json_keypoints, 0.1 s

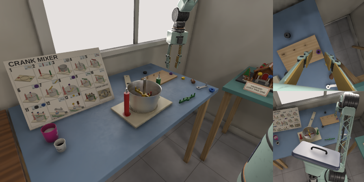R 855 -96 89, -1 1 -100, -20 -98 -1, 57. Base. Camera -10 607 488, 78 -37 -51, -41 -91 3
{"arm": {"points": [855.4, -97.0, 208.6, 862.2, -58.5, 88.8, 846.8, -133.6, 88.3]}, "base": [0.0, 0.0, 0.000]}

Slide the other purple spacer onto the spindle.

{"arm": {"points": [853.7, -95.3, 205.6, 861.6, -57.7, 85.6, 846.3, -132.8, 85.5]}, "base": [0.1, 0.0, 0.000]}
